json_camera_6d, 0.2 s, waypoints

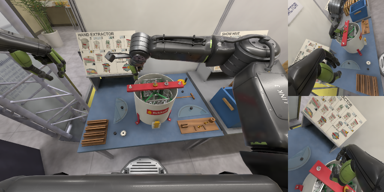R -51 -105 516, 1 63 77, -26 -75 61, 11, tips 18 28 107, 18 65 108, 6 44 74, -10 40 66, -21 39 60. L -299 -70 320, 0 64 77, -76 49 -42, 15, tips 15 -32 124, 23 -62 125, 6 -62 125, -10 -40 66, -22 -39 60. Base. Camera 1396, 0 -64 -77
{"right": {"position": [-0.051, -0.105, 0.516], "rotation": [-0.967, 0.203, -0.155, -0.255, -0.746, 0.615], "gripper": 0.011, "thumb": [0.018, 0.028, 0.107], "index": [0.018, 0.065, 0.108], "middle": [0.006, 0.044, 0.074], "ring": [-0.010, 0.040, 0.066], "little": [-0.021, 0.039, 0.060]}, "left": {"position": [-0.299, -0.070, 0.320], "rotation": [0.644, 0.587, -0.490, -0.765, 0.492, -0.416], "gripper": 0.015, "thumb": [0.015, -0.032, 0.124], "index": [0.023, -0.062, 0.125], "middle": [0.006, -0.062, 0.125], "ring": [-0.010, -0.040, 0.066], "little": [-0.022, -0.039, 0.060]}, "base": [0.000, 0.000, 0.000]}

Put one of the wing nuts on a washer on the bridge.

{"right": {"position": [-0.055, -0.107, 0.521], "rotation": [-0.967, 0.204, -0.153, -0.255, -0.742, 0.620], "gripper": 0.011, "thumb": [0.018, 0.028, 0.107], "index": [0.018, 0.065, 0.108], "middle": [0.006, 0.044, 0.074], "ring": [-0.010, 0.040, 0.066], "little": [-0.021, 0.039, 0.059]}, "left": {"position": [-0.304, -0.072, 0.326], "rotation": [0.644, 0.583, -0.495, -0.765, 0.491, -0.416], "gripper": 0.015, "thumb": [0.015, -0.032, 0.124], "index": [0.023, -0.062, 0.125], "middle": [0.006, -0.063, 0.125], "ring": [-0.010, -0.040, 0.066], "little": [-0.021, -0.038, 0.059]}, "base": [0.021, 0.028, -0.091]}
